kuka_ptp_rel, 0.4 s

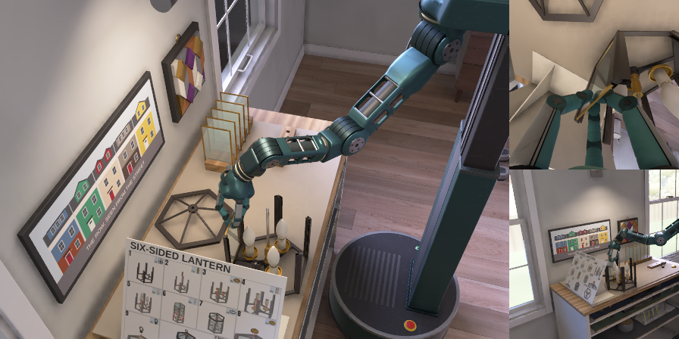R joints -46 45 66 -18 -68 -127, 520 457 1015, 3 35 -94, -100 -1 -4, 0, tips 0 -10 153, 6 3 152, -6 3 151. Torso joints 753. Base. Camera 174 1265 2116, 23 -66 -71, -95 -30 -3

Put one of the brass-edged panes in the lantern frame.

PTP_REL {A1 0.02, A2 0.04, A3 -0.34, A4 -0.01, A5 0.26, A6 0.07}
GRIP(3.0)
SET_thumb({thumb_x 0.0, thumb_y -23.7, thumb_z 12.1})
SET_index({index_x 23.8, index_y 14.5, index_z 17.5})
SET_middle({middle_x -22.5, middle_y 13.3, middle_z 15.5})
